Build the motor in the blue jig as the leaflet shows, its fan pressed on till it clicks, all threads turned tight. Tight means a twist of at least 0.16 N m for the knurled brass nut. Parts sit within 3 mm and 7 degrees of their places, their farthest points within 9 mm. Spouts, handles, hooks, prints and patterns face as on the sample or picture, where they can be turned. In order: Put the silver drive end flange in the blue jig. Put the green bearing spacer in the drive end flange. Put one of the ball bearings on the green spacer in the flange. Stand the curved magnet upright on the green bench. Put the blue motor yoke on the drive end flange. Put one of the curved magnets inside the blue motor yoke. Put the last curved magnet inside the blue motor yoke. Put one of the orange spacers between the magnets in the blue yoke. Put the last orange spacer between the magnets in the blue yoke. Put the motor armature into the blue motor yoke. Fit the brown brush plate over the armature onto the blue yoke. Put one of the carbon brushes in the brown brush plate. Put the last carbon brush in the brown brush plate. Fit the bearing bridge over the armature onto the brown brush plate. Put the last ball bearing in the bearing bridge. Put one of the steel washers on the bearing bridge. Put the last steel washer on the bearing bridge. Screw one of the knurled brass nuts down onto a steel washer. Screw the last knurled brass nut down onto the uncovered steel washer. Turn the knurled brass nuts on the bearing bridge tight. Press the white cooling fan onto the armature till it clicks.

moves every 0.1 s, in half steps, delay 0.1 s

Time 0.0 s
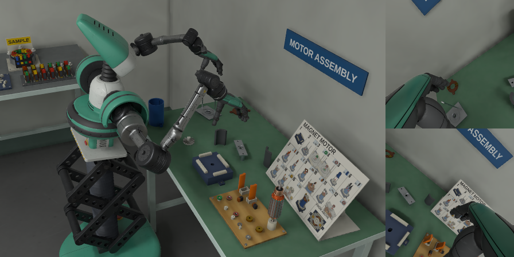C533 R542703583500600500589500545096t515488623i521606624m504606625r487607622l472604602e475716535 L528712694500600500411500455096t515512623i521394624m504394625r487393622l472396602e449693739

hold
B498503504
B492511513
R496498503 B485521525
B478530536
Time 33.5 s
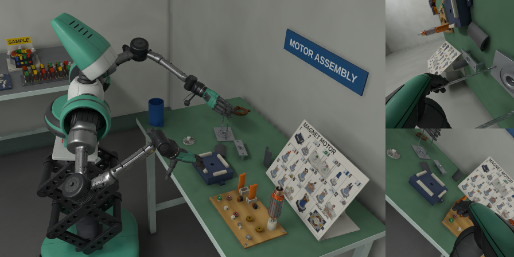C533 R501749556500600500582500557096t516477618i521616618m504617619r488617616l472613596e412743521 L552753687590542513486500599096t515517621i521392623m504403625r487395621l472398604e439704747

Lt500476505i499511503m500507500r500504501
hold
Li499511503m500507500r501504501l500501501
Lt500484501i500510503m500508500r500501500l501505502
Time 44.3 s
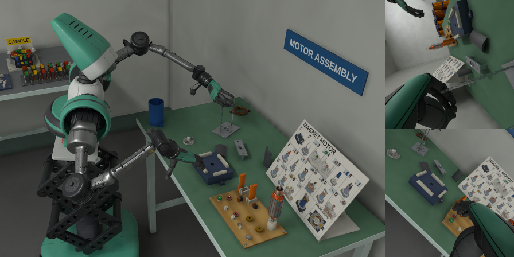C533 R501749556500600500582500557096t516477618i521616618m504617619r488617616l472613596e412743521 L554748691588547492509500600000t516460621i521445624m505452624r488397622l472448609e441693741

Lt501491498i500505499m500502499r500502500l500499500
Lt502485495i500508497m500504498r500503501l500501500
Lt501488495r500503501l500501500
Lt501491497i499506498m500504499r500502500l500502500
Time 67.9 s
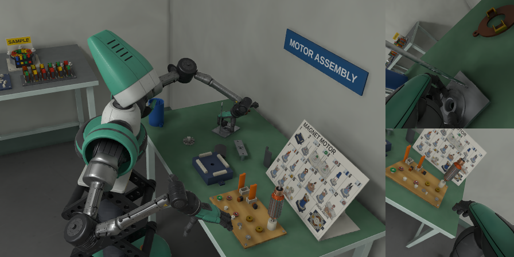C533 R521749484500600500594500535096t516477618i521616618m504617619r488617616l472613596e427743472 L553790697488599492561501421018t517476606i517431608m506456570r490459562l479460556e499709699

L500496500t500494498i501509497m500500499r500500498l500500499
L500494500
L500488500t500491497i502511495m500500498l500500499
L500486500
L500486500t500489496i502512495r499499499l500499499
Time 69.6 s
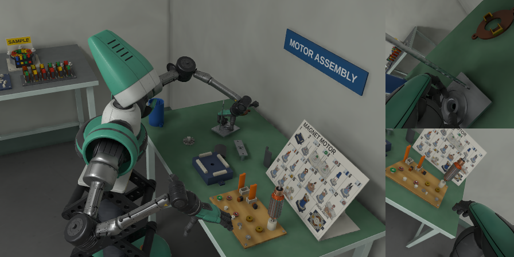C533 R521749484500600500594500535096t516477618i521616618m504617619r488617616l472613596e427743472 L552788697487599493554501416018t517477608i517432609m506456565r490457558l478459552e498708700

L490496492500530498500
L490496492500532500500e481504518
L490496492500532500500t500480491i502519490m500500499r500499499
L490496492500532500500
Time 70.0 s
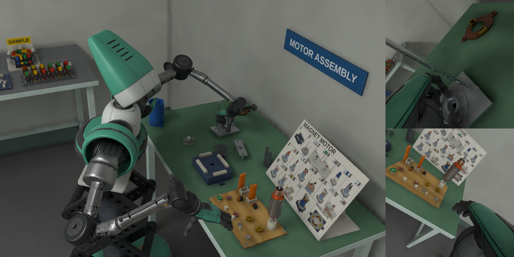C533 R521749484500600500594500535096t516477618i521616618m504617619r488617616l472613596e427743472 L550788696486599496534500406018t517477608i519432609m506455564r489458557l478459551e494707704

L490494492500532500500
L490496492500534500500
L490496492500534500500e477514519
L490496492500532500500e472512522
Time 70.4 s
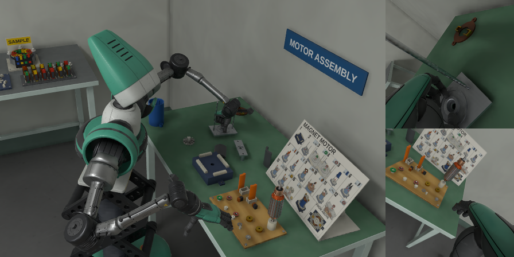C533 R521749484500600500594500535096t516477618i521616618m504617619r488617616l472613596e427743472 L549788694486599499509500400018t516476608i517432609m506455563r490457556l478459551e490707707

L490496492500532500500
L490496492500532498500
L488498492500532498500e473516518
L490496492500532500500e469518520
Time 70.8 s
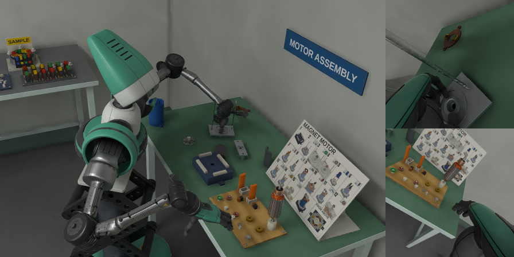C533 R521749484500600500594500535096t516477618i521616618m504617619r488617616l472613596e426742472 L546788693486599502485500401018t516476608i517432609m506455563r490457556l478459551e484709711

L490496492500532500500e469514518
L490494492498532500500e469514516
L490494492498532500500e467512517
L489496494500532498500
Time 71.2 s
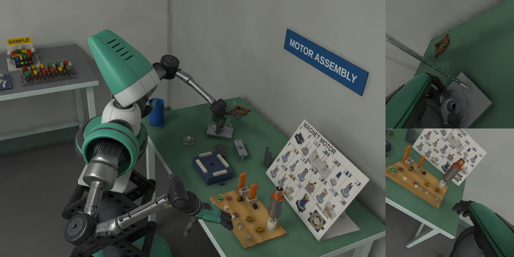C533 R521749484500600500594500535096t516477618i521616618m504617619r488617616l472613596e427742472 L545787691487599505462500408018t516476608i517432609m506455563r490457556l478459551e478712715

L490496492500532498500
L490496492500532500500
L490496492500532500500
L490496492500532498500
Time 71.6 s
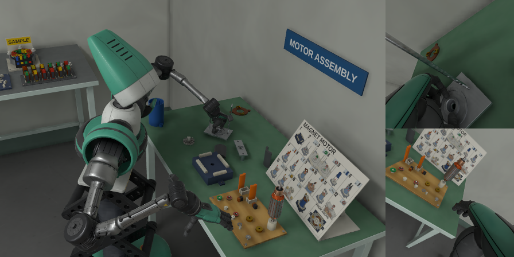C533 R521749484500600500594500535096t516477618i521616618m504617619r488617616l472613596e427742472 L543787690489599508441500420018t516476608i517432609m506455563r490457556l478459551e471715719

L488496492500532498500
L489496494500532500500
L491496494500532500500
L490496492500532500500
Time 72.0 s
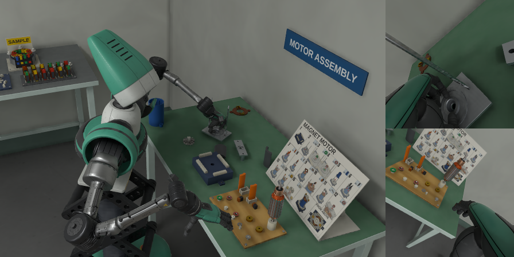C533 R521749484500600500594500535096t516477618i521616618m504617619r488617616l472613596e427742472 L540787688491599510423500436018t516476608i517432609m506455563r490457556l478459551e463717721

L488496492500532500500
L488496492500532498500
L491496494500532498500
L491496494500530500500
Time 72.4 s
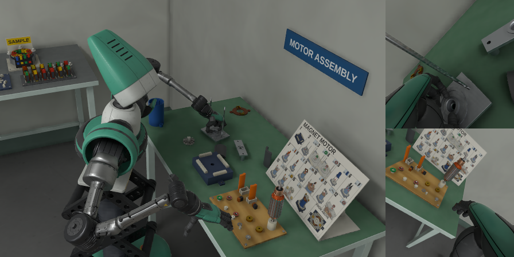C533 R521749484500600500594500535096t516477618i521616618m504617619r488617616l472613596e427742472 L538787687495599512410500457018t516476608i517432609m506455563r490457556l478459551e454720723

L491496494498526500500
L493496495498520500500
L495496497500512500500
L498496498500506500500
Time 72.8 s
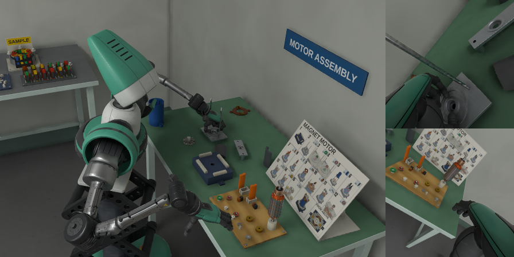C533 R521749484500600500594500535096t516477618i521616618m504617619r488617616l472613596e427742472 L537787686497599512404500473018t516476608i517432609m506455563r490457556l478459551e447722723

hold
hold
L500502500
L500506498
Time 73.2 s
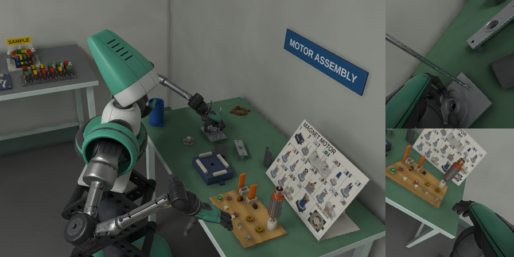C533 R521749484500600500594500535096t516477618i521616618m504617619r488617616l472613596e427742472 L537787686497599512403500475018t516476608i517432609m506455563r490457556l478459551e446722723

L500510498
L500510500
L500510500
L498508500
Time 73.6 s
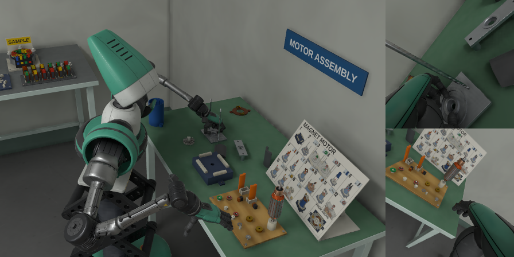C533 R521749484500600500594500535096t516477618i521616618m504617619r488617616l472613596e427742472 L537789685497599512403500475018t516476607i517431609m506455563r490457556l478459551e447722723

L498508500
L498508500
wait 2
Lt501485494i503516492m500500499r500500499l500499499
Lt501488495i503513494
Lt500490496i502511495
Lt500492497i502509496
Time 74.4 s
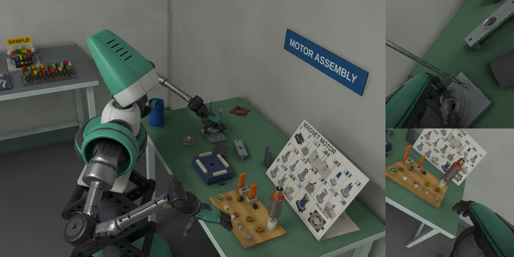C533 R521749484500600500594500535096t516477618i521616618m504617619r488617616l472613596e427742472 L537789685498599512403501475018t516476607i517431609m506455562r490457556l478458550e447722723

Lt500493498i501508497
Lt500494498i501507497
L498510500t500496498i501505498
Lt500499500i500502500
L498510502t500501500i500500501
Lt500502500i500499500
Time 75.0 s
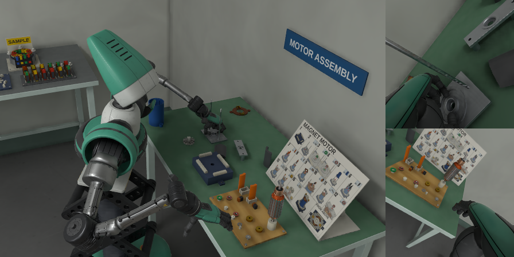C533 R521749484500600500594500535096t516477618i521616618m504617619r488617616l472613596e427742472 L537790685498599512403501475019t516476606i517431608m506455562r490457555l478458550e447722723

Lt500503500i500498500
Lt500503500i500497500
Lt499505501i499494500m500501502r500501501l500501501
Lt500505501i499494500m500501506r500501502l501503503
Lt500505501i499494500m500500507r500502506l501501503
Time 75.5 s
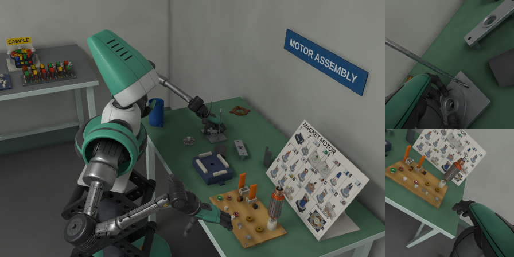C533 R521749484500600500594500535096t516477618i521616618m504617619r488617616l472613596e427742472 L537790685497599512403500475023t516479606i517428607m506455563r490457556l478458551e448722723

Lt501505501m500500506r500501504l501501506
Lm500500506r500503504l501501505
Lt501506501r500502503l500500503
Li499495501r500501503l500500502
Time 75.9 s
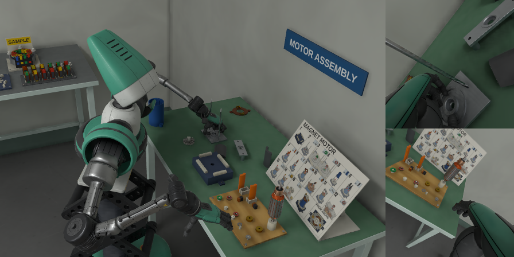C533 R521749484500600500594500535096t516477618i521616618m504617619r488617616l472613596e427742472 L537790685497599512403500475024t516480606i517426607m506456571r490460561l479460557e448722723

Lm500500501l500500502
Lt501506500r500500502
Lt501502500i500500501r500499502
Lt501498500i500504501
hold
L496506501t501497500i501505500
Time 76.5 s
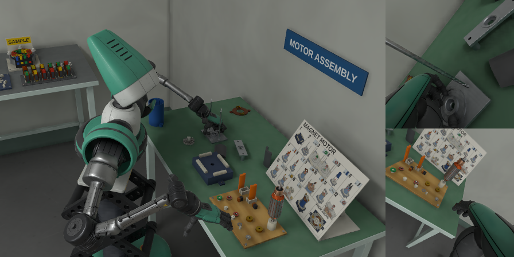C533 R521749484500600500594500535096t516477618i521616618m504617619r488617616l472613596e427742472 L537790685497599512403500475024t516481606i516427608m506456574r490460566l478461559e448722723

Lt501497500i500501499
hold
Lt501496501
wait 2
Lt500498499i500504499m500500499r500500499l501500499
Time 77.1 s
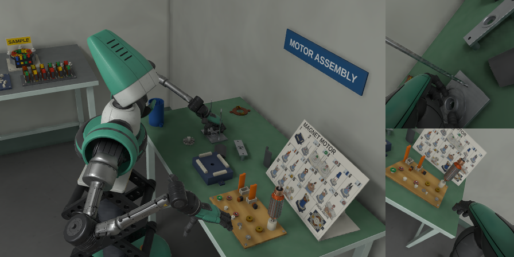C533 R521749484500600500594500535096t516477618i521616618m504617619r488617616l472613596e427742472 L537790685497599512403500475018t517475606i517429607m506456574r490460566l478461559e448722723

Li501505499m500500498r500500498
Ll500500498
Lt501498500m500500498r500499498
Lt501497500l500500499
hold
L498504500
L498498500
L500492500
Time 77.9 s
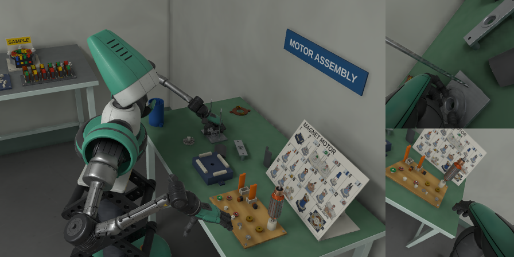C533 R521749484500600500594500535096t516477618i521616618m504617619r488617616l472613596e427742472 L537790685497599512403500475018t517476606i517430607m506456571r490459563l479461557e448722723

L500484498
L499476494t500495499i500505499l500500499
L498466488m500500499r500500499
L498460480t500496499i500504499
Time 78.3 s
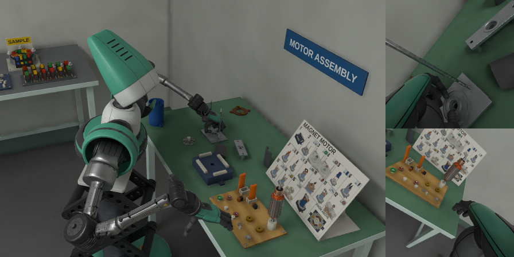C533 R521749484500600500594500535096t516477618i521616618m504617619r488617616l472613596e427742472 L537786685497599512403500475012t517472606i518434607m506456571r490459563l478460557e447722723

L498456468t500501501i500501501m500500504r500501503l500501503
L497456456t500499501i500503501
L498464449t500498501i500503501r500500503
L499482465t500496500i500504500m500500501
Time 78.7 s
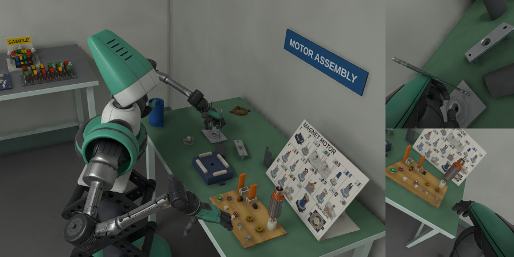C533 R521749484500600500594500535096t516477618i521616618m504617619r488617616l472613596e427742472 L536777677497599512403500475009t517471606i518437607m506456574r490460565l478461559e450720723

Lt500496500i500505500
Lt500497500
Lt500497500i500505500
Li500505500
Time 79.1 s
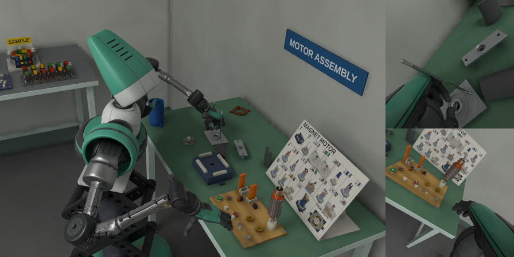C533 R521749484500600500594500535096t516477618i521616618m504617619r488617616l472613596e427742472 L536776674497599512403500475002t517466606i518442608m506456574r490460566l478461560e453719723

Lt500497500i500505500
Li501505500
Lt500497500
L500502502t500505500i499491500
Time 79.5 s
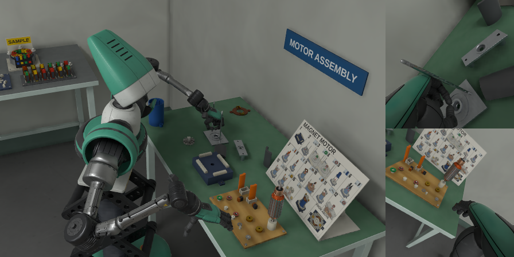C533 R521749484500600500594500535096t516477618i521616618m504617619r488617616l472613596e427742472 L536776674497599512403500475000t517463607i519448608m506456574r490460566l478461560e453719723

L503506507500502500500t500511500i498484499
L504512511500504500500t499516500i497481500
L507518515500506500500t498515501i498484500
L507520517498508500500t499510501
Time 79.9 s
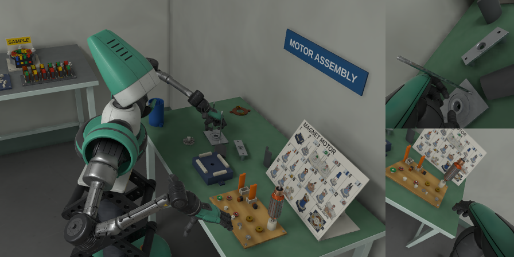C533 R521749484500600500594500535096t516477618i521616618m504617619r488617616l472613596e427742472 L537778676497599512403500477018t517476607i517430608m506456574r490460566l478461560e452720723

L507520517498508500500t500505500
L507520515t500502499
L507520513500504500500
L504520509
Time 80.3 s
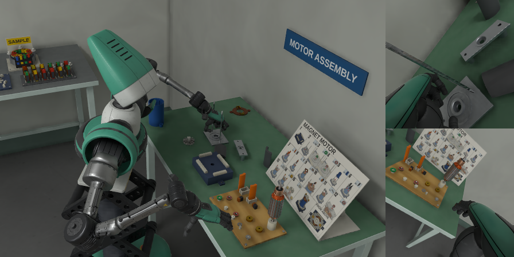C533 R521749484500600500594500535096t516477618i521616618m504617619r488617616l472613596e427742472 L539783679497599512402499481028t516483607i516423608m506456574r490460566l478461560e450720723

L501518504500502498500
L500516502
L500514500
L500510500
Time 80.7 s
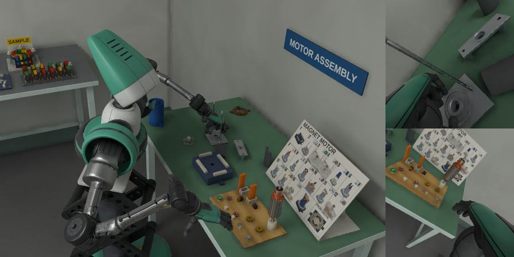C533 R521749484500600500594500535096t516477618i521616618m504617619r488617616l472613596e427742472 L539787680498599511402500483028t516483607i516423608m506456574r490460566l478461560e450720723

hold
hold
hold
L500504500
L500510500
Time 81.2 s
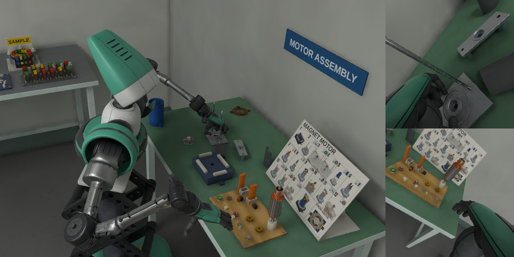C533 R521749484500600500594500535096t516477618i521616618m504617619r488617616l472613596e427742472 L539788680498599511402500483028t516483607i516423608m506456574r490460566l478461560e451720723

L500512500
L500512500
L500510500
L500508500
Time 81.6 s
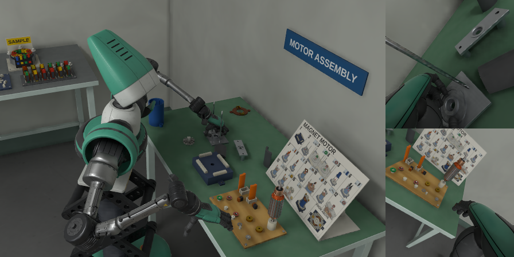C533 R521749484500600500594500535096t516477618i521616618m504617619r488617616l472613596e427742472 L539790680498599511402500483028t516483607i516424607m506456574r490460566l478461560e451720723

hold
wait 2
Lt501495500i500505500
hold
hold
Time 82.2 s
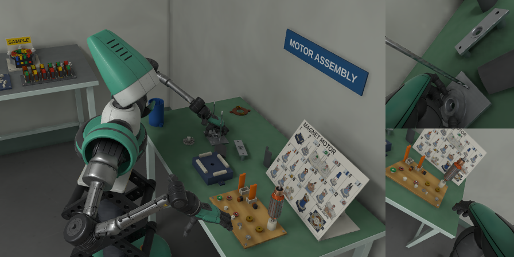C533 R521749484500600500594500535096t516477618i521616618m504617619r488617616l472613596e427742472 L540790680498599511402500483027t515482606i516425607m506456574r490460566l478461560e452720723

Lt501498500i500504500
Li500504500
Lt501499500i500499500
Lt501497500i500499500
Lt501496501
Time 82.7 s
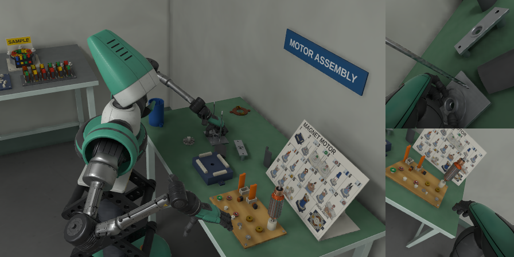C533 R521749484500600500594500535096t516477618i521616618m504617619r488617616l472613596e427742472 L540791680498599511402500483020t516477606i517429607m506456574r490460566l478461560e452720723

Lt501496501
Lt501497500i501505499m500500499
Lt501490497i502513495m500500497r500500497l501499498
Lt501493498i502510497
Li501509497m500500497r500500497l501500497
Lm500500497r500499498l500500498
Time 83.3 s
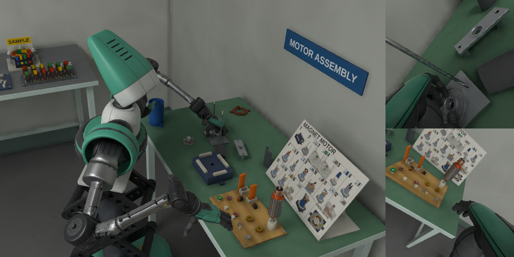C533 R521749484500600500594500535096t516477618i521616618m504617619r488617616l472613596e427742472 L540790680498599511402500483017t517475606i517429607m506456572r490460564l479461558e452720723

Lt501492498i501510497r500499498
Lt501491497i502510496m500500498l500499499
hold
Lt501490497i502511496r500500499l500499499
hold
Lt501488496i502512495m500500499r500500499l500500499
hold
Lt501487496i502514495r500500499
hold
Lt501486495i503515494m500500499l500500499
hold
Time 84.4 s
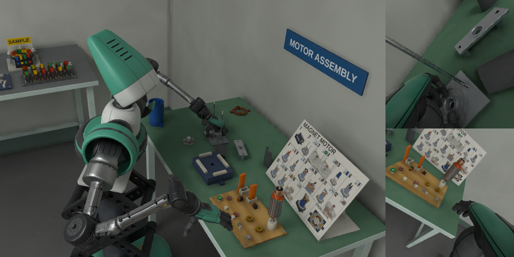C533 R521749484500600500594500535096t516477618i521616618m504617619r488617616l472613596e427742472 L540790680498599511402500483017t517475606i517429608m506456567r490459560l478460554e452720723

Lt501485495i503516493r499499499
L500500500
L500498498t501483494i502517492m500499499r500499499l501499499
hold
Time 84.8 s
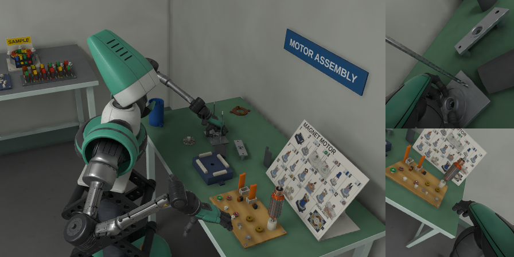C533 R521749484500600500594500535096t516477618i521616618m504617619r488617616l472613596e427742472 L539790680498599511402500483017t517475606i517429608m506456566r490458559l478460554e452720723

L500496500t501482493i503518491r500500499
L500494500
L500494500500500500500t502481492i504519490m500500499
L500492500
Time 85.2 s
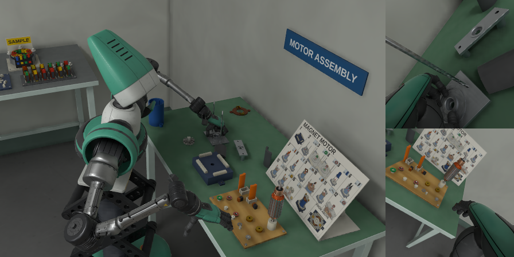C533 R521749484500600500594500535096t516477618i521616618m504617619r488617616l472613596e427742472 L539790680498599511402500483018t517475607i517430608m506455566r490458558l479459553e452720723

L500490500t502479490i504521489m500500499r500499499l500500499
L500488500
L500488498t501478489i504522488m500500499
L500490498
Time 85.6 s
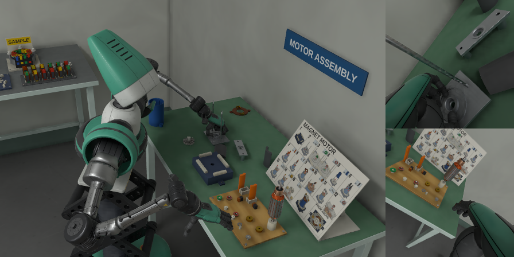C533 R521749484500600500594500535096t516477618i521616618m504617619r488617616l472613596e427742472 L540789680498599511402500483017t517475607i517430608m506455564r490457557l478459552e451720723

L500492500t502477489i505523488r500500499
L500492500t502476488i505524487m500500499
hold
hold
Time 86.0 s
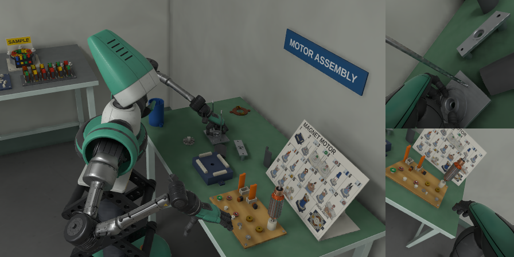C533 R521749484500600500594500535096t516477618i521616618m504617619r488617616l472613596e427742472 L540788680498599511402500483017t517475607i517430608m506455563r490457557l478459552e451720723

hold
L500492498
L500488498
L500482498
L497476496
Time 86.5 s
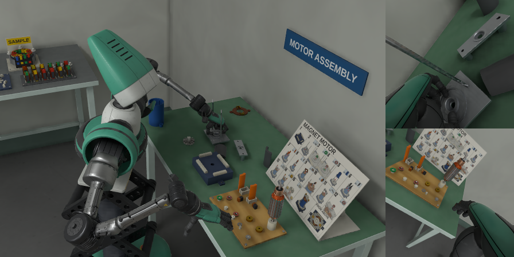C533 R521749484500600500594500535096t516477618i521616618m504617619r488617616l472613596e427742472 L540787680498599511402500483017t517475607i517430608m506455563r490457557l478459552e451720723

L497472494
L498470492500498500500
L497468486
L497470476500498500500
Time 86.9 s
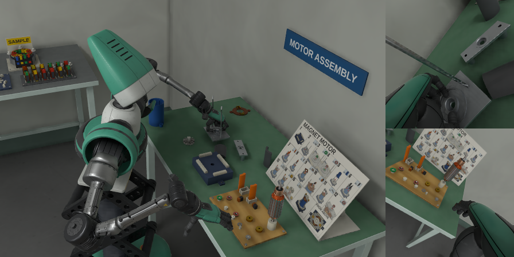C533 R521749484500600500594500535096t516477618i521616618m504617619r488617616l472613596e427742472 L539781678498599511402500482017t517475607i517430608m506455563r490457557l478459552e451720723

L497472466
L496476458
L495478454500498500500
L494480450
